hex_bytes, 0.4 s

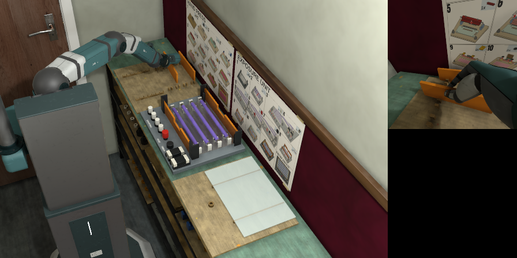R -118 1336 1928, -22 72 66, 95 0 32, 0, tips 15 37 124, 16 55 125, 7 44 66. Base. Camera 2225, 0 68 73, 100 0 0

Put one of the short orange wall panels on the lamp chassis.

88A80A5347B980083CFFF8008008008008008008008017EE800800800
